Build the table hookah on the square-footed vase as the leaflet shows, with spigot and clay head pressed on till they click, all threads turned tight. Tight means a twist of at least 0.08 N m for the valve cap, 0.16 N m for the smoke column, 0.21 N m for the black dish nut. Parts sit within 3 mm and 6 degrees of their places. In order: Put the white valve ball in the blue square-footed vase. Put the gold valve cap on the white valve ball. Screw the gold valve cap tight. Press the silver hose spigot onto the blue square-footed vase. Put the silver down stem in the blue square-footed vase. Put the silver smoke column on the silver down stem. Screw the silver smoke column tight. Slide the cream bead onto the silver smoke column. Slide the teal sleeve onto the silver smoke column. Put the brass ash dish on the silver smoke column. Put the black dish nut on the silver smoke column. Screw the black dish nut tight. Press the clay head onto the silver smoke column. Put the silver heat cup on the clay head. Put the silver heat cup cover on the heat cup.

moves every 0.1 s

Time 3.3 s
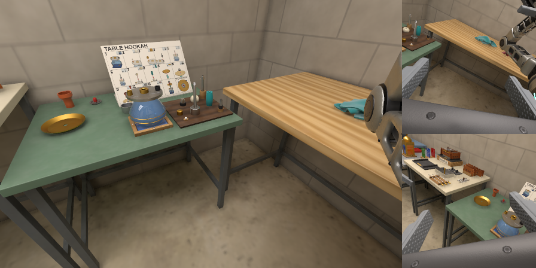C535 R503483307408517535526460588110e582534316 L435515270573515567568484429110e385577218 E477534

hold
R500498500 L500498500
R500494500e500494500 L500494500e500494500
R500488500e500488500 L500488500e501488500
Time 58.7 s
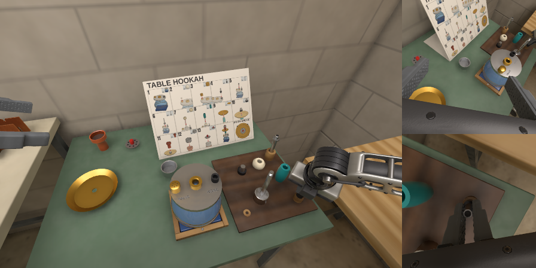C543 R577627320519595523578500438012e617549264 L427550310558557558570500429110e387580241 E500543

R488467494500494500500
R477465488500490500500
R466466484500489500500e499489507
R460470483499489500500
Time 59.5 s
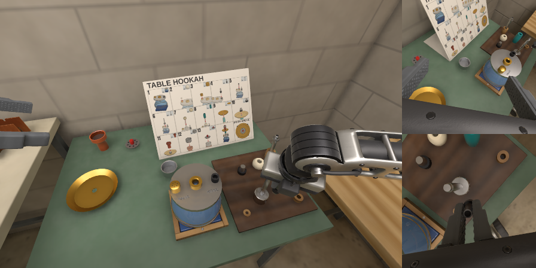C543 R545602310511595528593500462012e611545276 L427550310558557558570500429110e387580241 E500543

R448480499500491500500
R448482502500491500500e457496538
R449483507500491500500
R452485510500491500500
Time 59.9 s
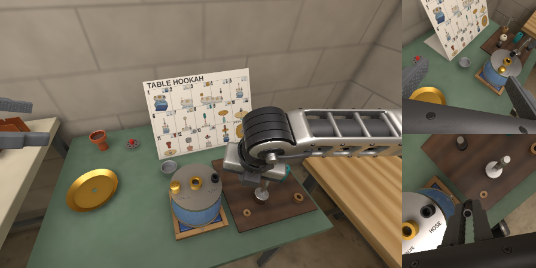C543 R523595312508595529597499475012e593544292 L427550310558557558570500429110e387580241 E500543

R458489511500491501500
R465492511500491501500
R473496511500490501500
R481500509500490500500
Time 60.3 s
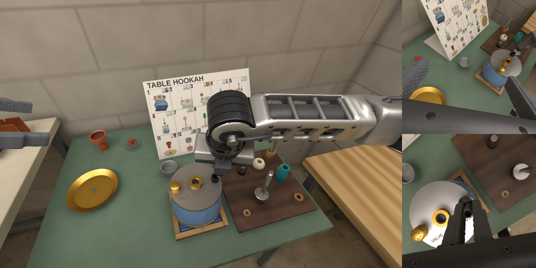C543 R509592316504596529599500489012e580543299 L427550310558557558570500429110e387580241 E500543

R490501505500494500500
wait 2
R500500500
hold
R501500501499499501500
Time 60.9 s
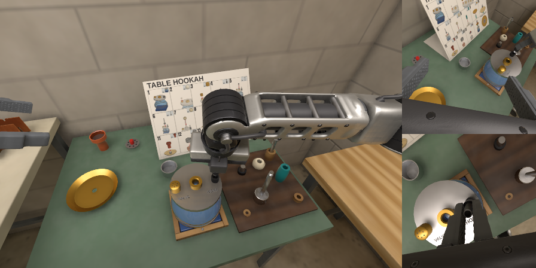C543 R508592317503595530600500492012e578543299 L427550310558557558570500429110e387580241 E500543

R501500501497499501500
R501503501
R500505500
R501506500
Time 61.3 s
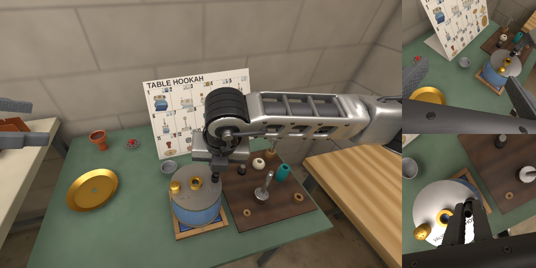C543 R508593318501596527600500493012e579543299 L427550310558557558570500429110e387580241 E500543

R501506500
R500506500
R500506500
R501507500
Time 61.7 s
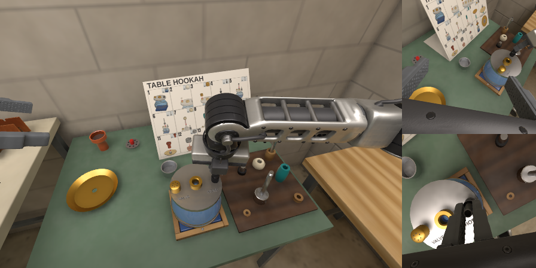C543 R508596318501596527600501493012e579545299 L427550310558557558570500429110e387580241 E500543

R501506500
R501505500
R501506501
R501508501
